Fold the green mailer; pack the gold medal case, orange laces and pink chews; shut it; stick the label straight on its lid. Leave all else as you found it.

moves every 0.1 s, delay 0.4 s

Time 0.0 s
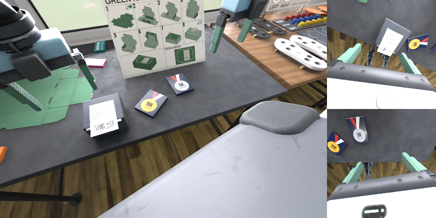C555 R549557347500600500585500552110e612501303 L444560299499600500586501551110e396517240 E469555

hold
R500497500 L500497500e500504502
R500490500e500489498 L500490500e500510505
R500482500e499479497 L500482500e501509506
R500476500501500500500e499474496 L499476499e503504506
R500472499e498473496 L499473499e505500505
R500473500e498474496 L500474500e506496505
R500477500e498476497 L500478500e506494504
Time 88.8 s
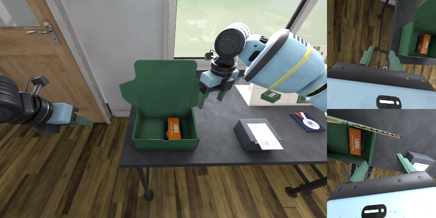C546 R546585338499600500587501549079e601549289 L433590316518589542598484492045e361552250 E500546

R554509524500478499500
R549509522500479499497
R530505514501487500500
R511501506501495500500
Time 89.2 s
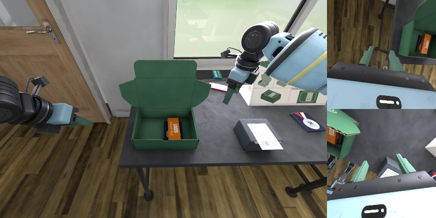C546 R569587348499600500566501575079e608548284 L433590316518589542598484492045e360552249 E500546

hold
hold
hold
hold
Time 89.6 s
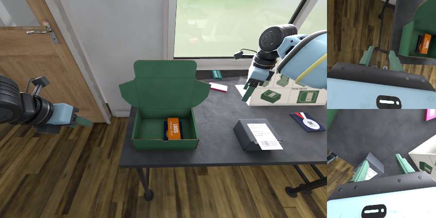C546 R585590355499600499547501588076e609547283 L433590316518589542598484492045e360552249 E500546

hold
hold
L500500499
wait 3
B505500501
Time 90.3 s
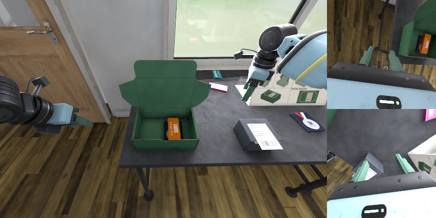C546 R586590356500600500546500589076e609547284 L433590316518589542598484492045e360552249 E500546

B517500504
B531500507
B537499508
B533499507
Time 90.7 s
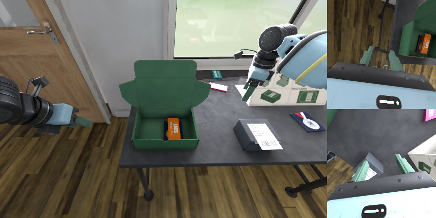C546 R586590356500600500546500589076e609547284 L433590316518589542598484492045e360552249 E500546

B518500504
hold
B499500500
B500500500
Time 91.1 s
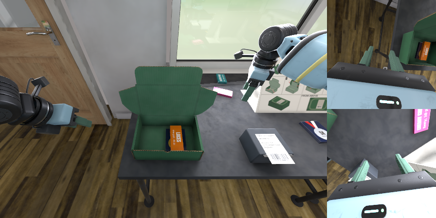C546 R586590356500600500546500589076e610547280 L433591316518589541598484492045e360552246 E500546

B503500501
B504500501
R499500500 B505500501
B506500501
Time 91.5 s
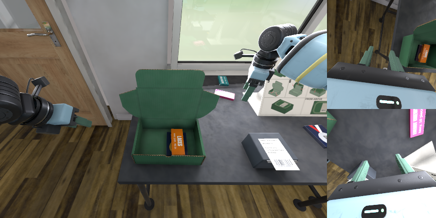C546 R586589356500600500546500589076e610547285 L433590316518589542598484492045e361552250 E500546

B507500501
B508500502
B508499502
B508499502
